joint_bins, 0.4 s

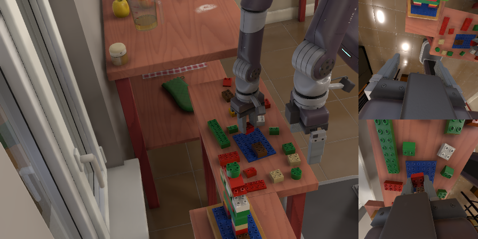R joints -27 59 26 86 -2 9 98, 397 -20 828, 0 0 -100, -94 -35 0, 30. L joints 23 15 22 117 0 26 -23, 352 311 1059, 0 0 -100, 0 -100 0, 94. Torso joints 830. Base. Camera 656 958 1759, -3 -75 -65, -98 15 -12

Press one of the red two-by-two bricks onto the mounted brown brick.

100 138 123 115 121 138 195 56 128 128 128 128 128 128 129 255 128 128 128 128
